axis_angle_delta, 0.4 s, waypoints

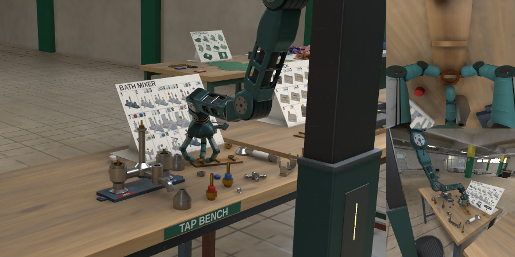R 490 -112 872, 0 0 -100, -58 82 0, 44, tips 0 -30 136, 26 15 136, -26 15 137. Base. Camera -868 1291 1465, 69 -69 -24, -71 -71 1

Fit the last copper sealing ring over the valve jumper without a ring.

position: 0.0 0.0 0.0; rotation: 0.09 -0.87 -0.48 0.1; gripper: 3.3; thumb: 0.0 0.6 0.0; index: -0.4 -0.2 0.0; middle: 0.5 -0.3 0.0
base: 0.0 0.0 0.0
